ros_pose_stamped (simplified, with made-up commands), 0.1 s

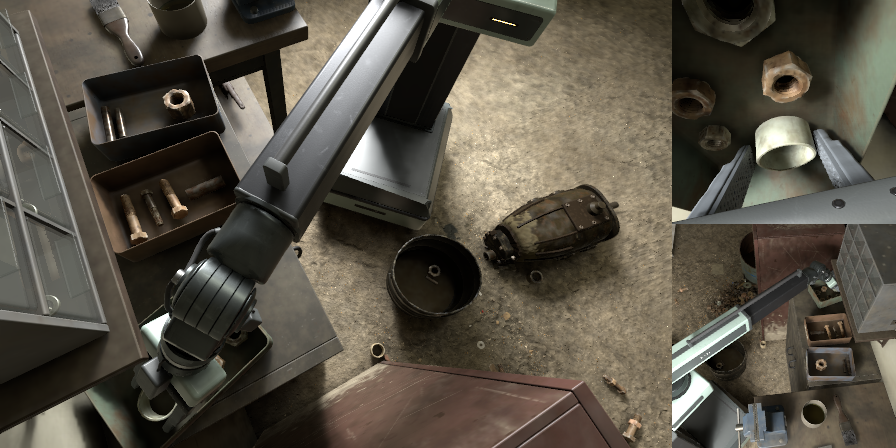R 1029 -240 926, 56 -31 -77, 48 88 0, 66. Camera 906 -47 1490, -35 -5 -93, -29 95 6
pose: {position: {x: 1.0288, y: -0.2404, z: 0.9256}, orientation: {x: 0.234, y: 0.910, z: -0.086, w: 0.332}}
gripper: {position: 0.0660}

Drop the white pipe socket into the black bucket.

pose: {position: {x: 1.0289, y: -0.2403, z: 0.9257}, orientation: {x: 0.234, y: 0.910, z: -0.086, w: 0.332}}
gripper: {position: 0.0430}
